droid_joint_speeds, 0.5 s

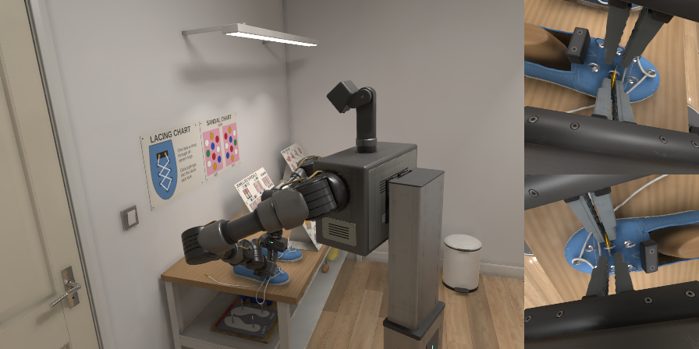R joints 81 0 -108 87 -65 -14 68, 482 21 80, 10 10 -99, 94 31 13, 10. L joints 66 35 -113 108 -9 -23 -120, 471 61 58, 31 -64 -70, -94 -30 -14, 5. Torso joints 845. Base. Camera -528 1070 852, 68 -69 -25, -73 -68 -7

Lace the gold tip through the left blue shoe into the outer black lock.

[-0.03, -0.01, -0.02, -0.05, 0.03, -0.01, -0.04, 1.00, 0.00, -0.01, 0.01, 0.00, -0.02, -0.02, 0.03, 1.00, 0.000, 0.000, 0.000, 0.000]
